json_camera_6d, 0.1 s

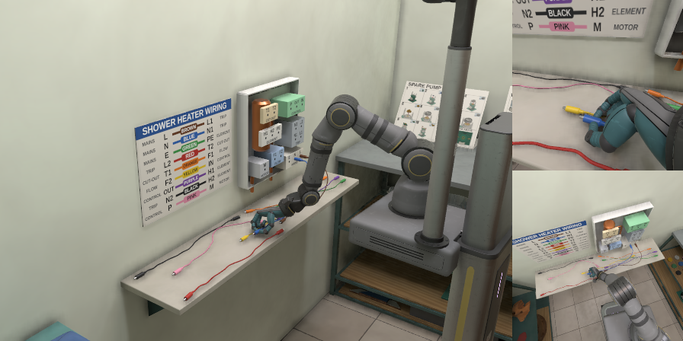R 1 207 1721, -46 86 -20, -74 -25 63, 2, tips 14 26 91, 16 44 93, 5 37 54. Base. Camera 835, 1 -93 -37
{"arm": {"position": [0.001, 0.207, 1.721], "rotation": [-0.491, -0.437, -0.753, -0.740, -0.248, 0.626], "gripper": 0.002, "thumb": [0.014, 0.026, 0.091], "index": [0.016, 0.044, 0.093], "middle": [0.005, 0.037, 0.054]}, "base": [0.000, 0.000, 0.000]}

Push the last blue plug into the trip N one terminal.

{"arm": {"position": [0.015, 0.165, 1.737], "rotation": [-0.576, -0.425, -0.698, -0.677, -0.231, 0.699], "gripper": 0.000, "thumb": [0.015, 0.033, 0.088], "index": [0.018, 0.036, 0.088], "middle": [0.005, 0.038, 0.053]}, "base": [0.000, 0.000, 0.000]}
